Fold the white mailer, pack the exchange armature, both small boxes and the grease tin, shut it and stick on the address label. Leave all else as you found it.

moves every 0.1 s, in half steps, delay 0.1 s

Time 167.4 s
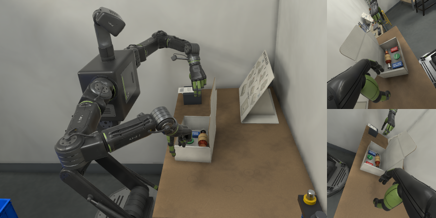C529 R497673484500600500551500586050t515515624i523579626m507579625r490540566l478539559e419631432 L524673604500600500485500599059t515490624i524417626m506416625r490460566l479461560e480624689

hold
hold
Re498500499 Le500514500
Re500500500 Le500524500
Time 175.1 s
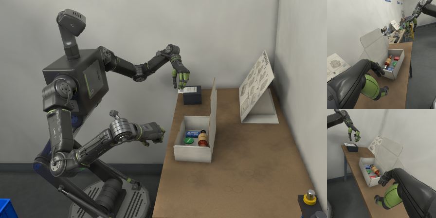C529 R473672497502591542585476546035t515522624i523571625m507572625r490540566l479539559e389673471 L503671621484591461442523578035t515478624i524429625m506427625r490460566l479461559e441673687

R544496484523528503500 L545496498481472513500t500501500i500499500
R543496486523526503500 L544496497479474513500m500500501l500500501
R543496486523526503500 L542498499479474513500
R544496484524528502500 L542498499480472515500
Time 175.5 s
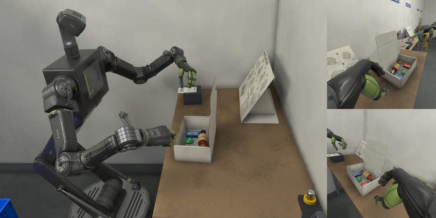C529 R482671495508583555593473527036t515521625i523572625m507572626r490540566l479539560e393675474 L512671620484583447428527564035t515478624i524429625m506427625r490460566l479461559e442676684

R543496486524528502500 L542498499480472515500
R544496487526526503500 L544496497480474512500
R543496486525526505500 L544496497481474513500
R543498486523528503500 L544498497480474515500
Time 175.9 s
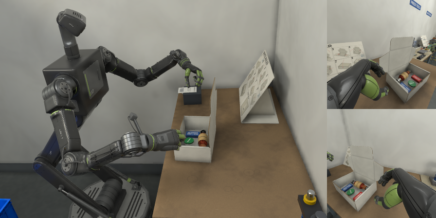C529 R494670492519570568597474499036t515521625i523572625m507572626r490540567l479539560e396677477 L523670619489571430413526541035t515478624i524428625m506428625r490460566l478461560e443678680

R541498487523528503500 L542498499479472513500
R542498490524526502500 L539498496479472513500
R540498492524526502500 L539498493480474515500
R538500495523528503500 L537500489481474513500
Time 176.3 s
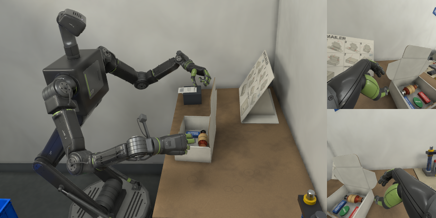C529 R504670489532558575595479476036t515521625i523572625m507572626r490540567l479539560e400679481 L533670617496558418404520518035t515478624i524428625m506428625r490460566l478461560e444681675

R537500496525528505500 L534500487481472513500
R535502498525526505500 L531502487480472515500
R537502499523526503500 L531502484479474513500
R537502502522526502500 L534504481481476513500
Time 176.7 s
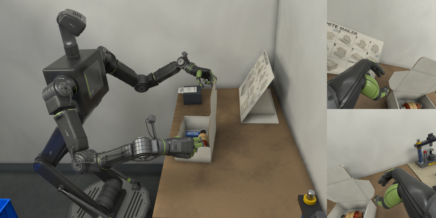C529 R513670489545545577588489454036t515521625i523572625m507572626r490540567l479539560e403682485 L541670614508545411401511496035t515478624i524428625m506428625r490460566l478461560e445683670

R542504509522524502500 L534504474483478512500
R550506518516518503500 L537504461487482510500
R554506526512512502500 L537506452491486508500
R536502519507508501500 L522502467495492503500
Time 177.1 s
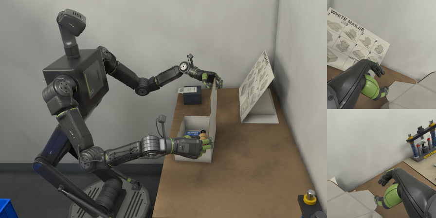C529 R524671491556536575580498440036t515521625i523572625m507572626r490540567l479539560e408684491 L550671607518535408402501481035t515478624i524428625m506428625r490460566l478461560e447685661

hold
hold
hold
hold
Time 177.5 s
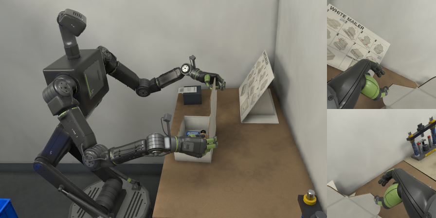C529 R527671493558534574579500438036t515521625i523572625m507572626r490540567l479539560e411684494 L552671604520534408402500479035t515478624i524428625m506428625r490460566l478461560e448685657

hold
hold
R498498499
hold
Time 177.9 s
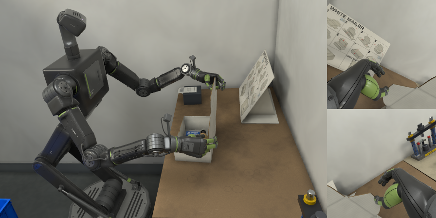C529 R527671493558534574579500438036t515521625i523572625m507572626r490540567l479539560e411684494 L552671604520534408402500479035t515478624i524428625m506428625r490460566l478461560e448685657

hold
hold
R501502521498502499500t500506500i500496500m500494500 L494504482500498500500t500496501i500504501m500505500
R505508541498504499500 L491508464500494500500i500504501
R506510549500506500500t500506500i500496500m500494500 L486510457500492500500t500496500i500505500m500506500
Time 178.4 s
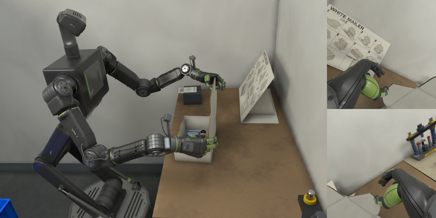C529 R527672494558534573578499438034t515523625i523571625m507571626r490540567l479539560e411684495 L552672603520534408402500478034t515478624i524429625m506429626r490460566l478461560e448685656

R504508545500508500500t500505500i500496501m500494500 L483510460500492500500t500495500i500508500m500506500
R504508539500510500500t500505500i500496500m500494500 L484510463500492500500t500495500m500506500
R503506531500510500500t500505500i500495500m500494500 L489506470498492499500t500495500i500507500m500506500
R500502518t500505500i500494500m500494500 L493502484500494500500t500495500i500508500m500506500
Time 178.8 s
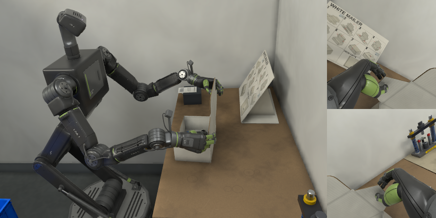C529 R529674503563535570575499433019t515530625i523566626m507562626r490540567l479539560e411688501 L549674594526534410404500472019t515472625i524437626m506437626r490460566l478461560e445689650

Rt500505500i500495500m500494500 Lt500495500i500507500m500506500
Rt500505500i500494500m500494500 Lt500495500i500508499m500506500
Rt500505500i500494500m500494500 Lt499495500m500506500
Rt500500499i500494499m500497499 Li500502499m500505499
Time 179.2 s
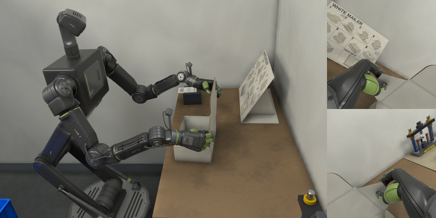C529 R529675506564535568573500432007t515535625i523559626m507555626r490540567l479539560e411690504 L549675592528534410405500470006t516466625i524446626m506444626r490460566l478461560e444690647

Rt500500499i500494499m500499498 Lt501492497i499504499m500503498r500500499l501500499
R499498502t500507498i500498499m499495498r500500499 Lt502484494i498507497m499505496r500500497l501500497
R497498503501502498500t501516496i499496498m499492497r500500497l500500498 L497498500500498500500t502479491i497509496m499508495
R485498509500514500500t502522493i498493497m499489496 L484500500500486500500t502480492r500500497l501500497
